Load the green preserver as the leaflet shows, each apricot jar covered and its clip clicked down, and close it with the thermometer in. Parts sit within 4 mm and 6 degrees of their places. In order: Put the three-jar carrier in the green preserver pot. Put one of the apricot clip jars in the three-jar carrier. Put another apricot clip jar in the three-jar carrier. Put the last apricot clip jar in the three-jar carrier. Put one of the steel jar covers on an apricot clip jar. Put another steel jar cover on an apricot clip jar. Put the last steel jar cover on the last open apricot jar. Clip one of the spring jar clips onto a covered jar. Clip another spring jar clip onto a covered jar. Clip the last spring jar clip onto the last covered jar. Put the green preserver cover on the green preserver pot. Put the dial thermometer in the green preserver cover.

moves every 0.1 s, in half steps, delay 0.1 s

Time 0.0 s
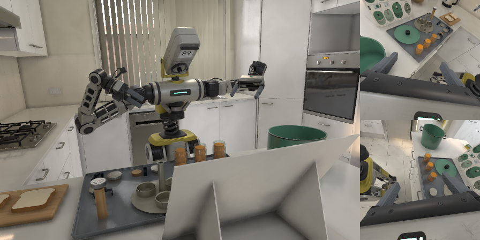C513 R456542511583556498524460411110e378570539 L573542529447557437422496563110e615536630

hold
R500494500 L500494500
R500480500e500480500 L500480500e500482500
R500466500e500466502 L500466500e500462500
R500460500e502460502 L500458500e498454502
R500466500e500464502 L500464500e498460502
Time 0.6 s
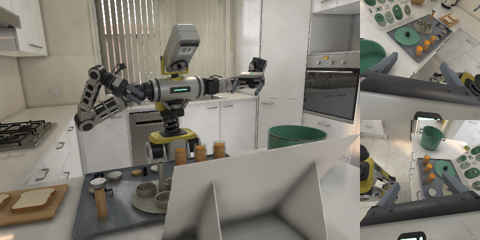C513 R456536511583556498524460411110e378565539 L573536529447557437422496563110e615532630

R500478500e500476502 L500478500e500476500
hold
hold
hold
R500498500
hold
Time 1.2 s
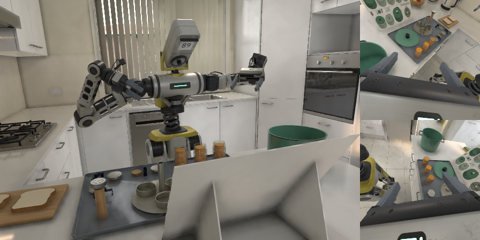C513 R456532511583556498524460411110e378560539 L573532529447557437422496563110e615527630

B500500496
B500500484
B500500466
R498500500 L498500498 B500500450
B500500439
R498500500 L498500498 B500500433
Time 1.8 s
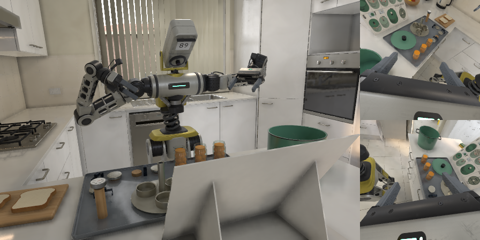C513 R449532514582556490516460410110e374560549 L566532522441557442428496569110e617527619

B500500433
B500500439
B500500449
B500500464
R502500500 B500500482
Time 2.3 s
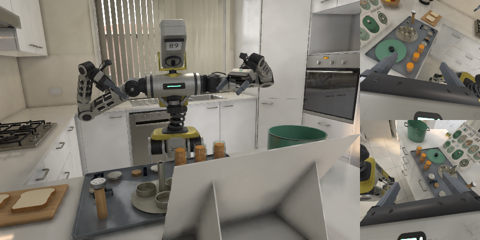C513 R431532525578556472495460408110e366561577 L547532506430557457446496584110e619527588

L502500502
L504500501
hold
R500500498
hold
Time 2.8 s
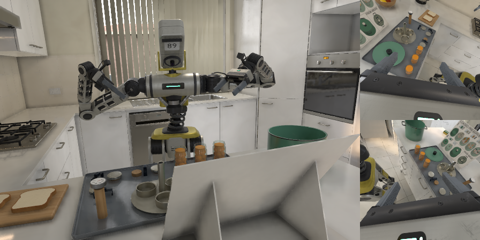C513 R429532527577556469492460409110e366560580 L545532504428557459448496586110e619527585

hold
hold
L500500498
L501502494
L500504484502498500500
L498506474504496499500
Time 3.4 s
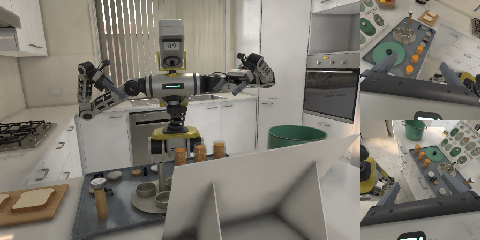C513 R429532527577556469492460409110e366560580 L545533503428557459448496586110e619527584

L496508464503496497500
L496510454505494497500
L492514444507492496500
L488518435507492496500
L484522428507490496500
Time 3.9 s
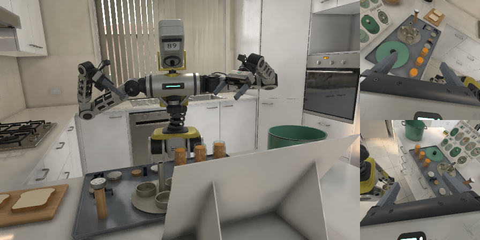C513 R429532527577556469492460409110e366560580 L544535492432561459444493583110e618528572

L476526421509488496500
L470530419509486494500
L463534416509486494500e460516413
L457536415510484492500e452518410
L449540415510482492500e441516409
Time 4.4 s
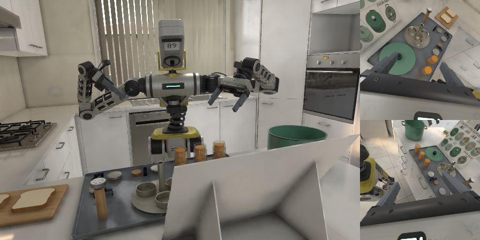C513 R429532527577556469492460409110e366560580 L536543470440568458435489575110e611531550

L439542419508482492500e434518414
L434544424508482492500e427520420
L430544432508480490500e422516427
L425546439506480490500e420514436
L423542447504482489500e416516443
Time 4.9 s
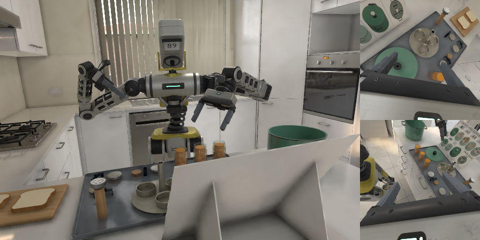C513 R429532527577556469492460409110e366560580 L519555450453576455423488562110e593536528

L425540455504482489500e413514450
L424536463502482491500e415512457
L428532471500484492500e421508466
L434528478500486492500e425508474
L439522485498486492500e430510481
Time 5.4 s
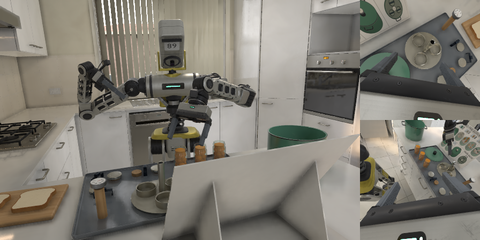C513 R429532527577556469492460409110e366560580 L499565440467581452413494549110e570539515

L447520491498488492500
L456516493497490495500
L464512496497492497500
L473508498e471506496
L484504500500498498500e479508498
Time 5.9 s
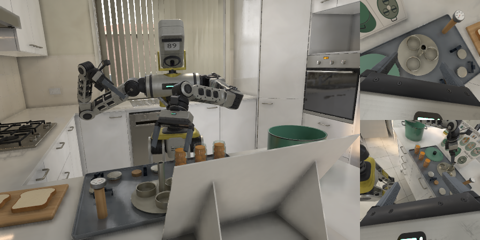C513 R429532527577556469492460409110e366560580 L487570438476582448409499541110e555540511

Le492504500
hold
hold
hold
L495512489500500500460
L491524479500500500460
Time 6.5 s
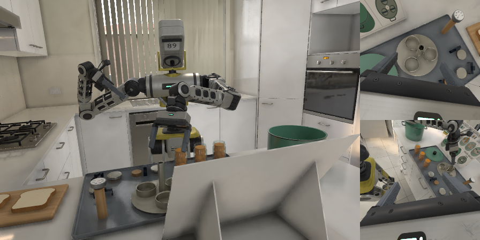C513 R429532527577556469492460409110e366560580 L485570438477582448409500541110e553541511

L486534474500500500460
L485536470498498500477
L485536470
L488534472500500500500
L490530475
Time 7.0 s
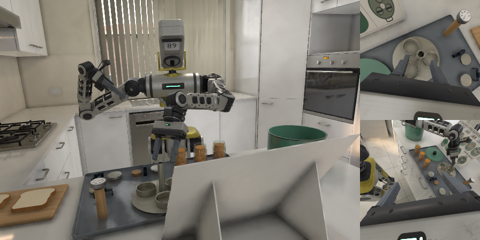C513 R429532527577556469492460409110e366560580 L482578431477582447408500540054e545543511

L491526479
L495516489
hold
hold
L500498500500500500460
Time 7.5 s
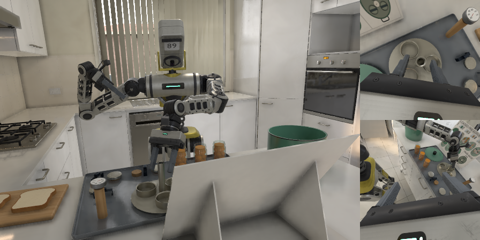C513 R429532527577556469492460409110e366560580 L480584427477582448408500540054e539543511

L500500500500500500460
L500500500500500500460
L500500500500500500478
hold
hold
L500478500
